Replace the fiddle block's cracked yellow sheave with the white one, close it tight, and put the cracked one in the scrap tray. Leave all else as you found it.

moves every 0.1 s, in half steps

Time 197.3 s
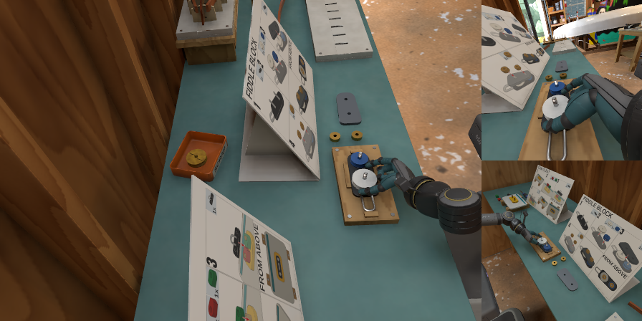C549 R548670377425559531539501592044t512500604i512577605m505537559e651627338

hold
Ri500502500
hold
hold
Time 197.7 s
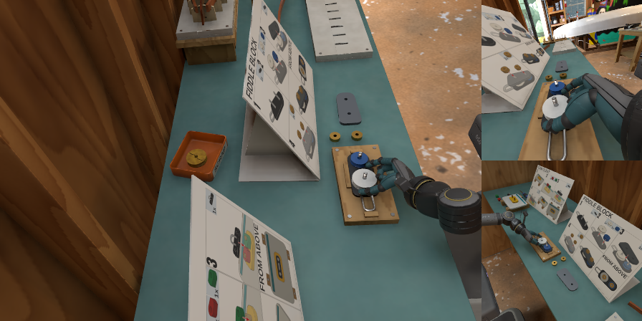C549 R548670377425559531539501592045t512500604i512578605m505537562e651627338

Ri501501500
hold
Ri501500500
R502484501
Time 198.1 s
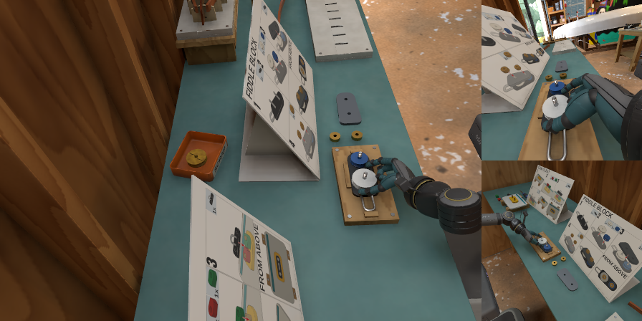C549 R548670377425559532539501592045t512500604i513579605m505537562e651627338

R508458500
R508438516497488482500t500496500i500504500
R507434550495470450500
R497446585493450417500
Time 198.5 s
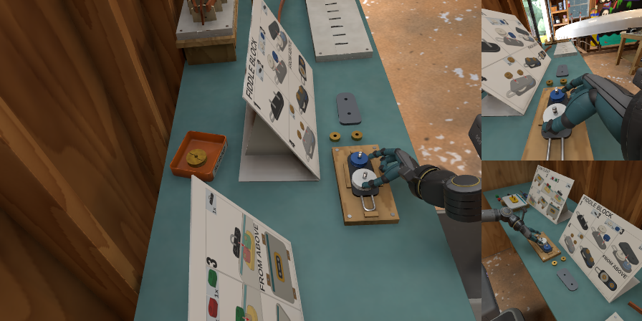C549 R550662379429564527535499594049t512498604i513582605m505537562e652620340

R491462612492434397500
R489476625495424392500i500499500
R488484631498414395500
R490488637502402411500
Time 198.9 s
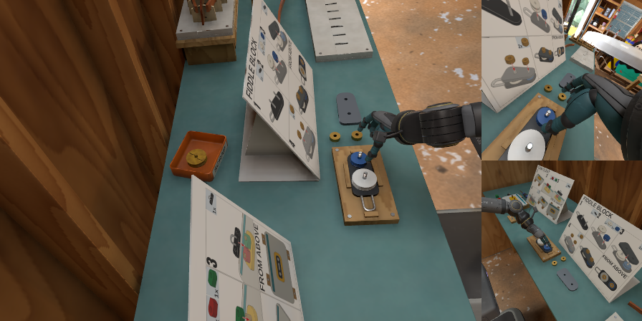C549 R549659396469595506495493600050t512497604i513581605m505537562e642594356

R492490640505390433500
R498492639506382457500
R503498633504382476500
R504500621502388491500
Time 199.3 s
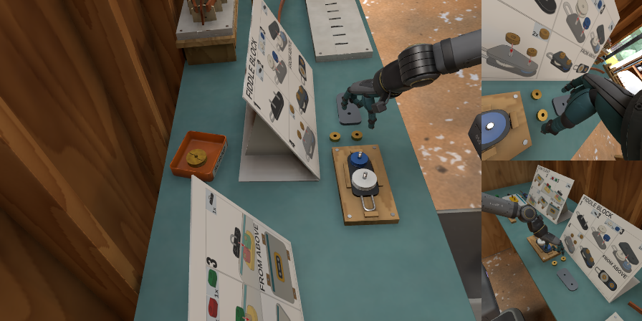C549 R550658417499600499438501579050t512497604i513581605m505537562e638579381

R503500602501402498500
R504496588500416502500
R503494578503428503500
R503500576501430504500
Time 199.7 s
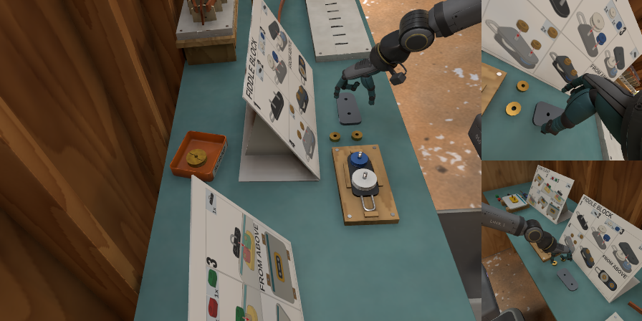C549 R551658431502600499408502540050t512497604i513581605m505537562e640575400

R501512578500430502500
R501530570500438502500
R498550548501456504500
R498562525
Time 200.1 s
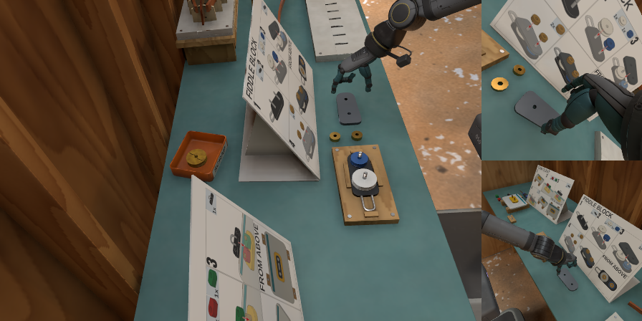C549 R551662442501600500400501508050t512497604i513581605m505537562e635577406

R499564511
R501552504
R500534502
hold
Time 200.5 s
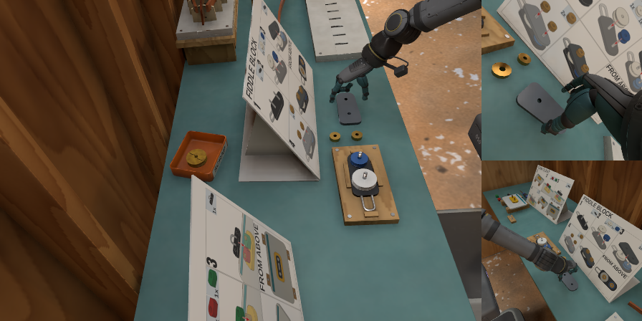C549 R551670443500600500400500504050t512497604i513581605m505537562e630579409

hold
hold
hold
R502512501
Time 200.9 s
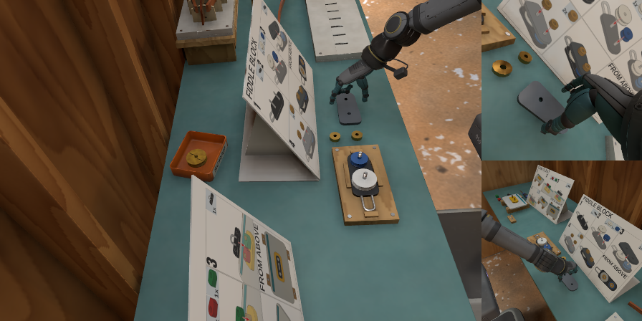C549 R551671443500600500400500504050t512497604i513581605m505537562e630579409

R504526501500498500500
R504534501
R504532501
R502522501
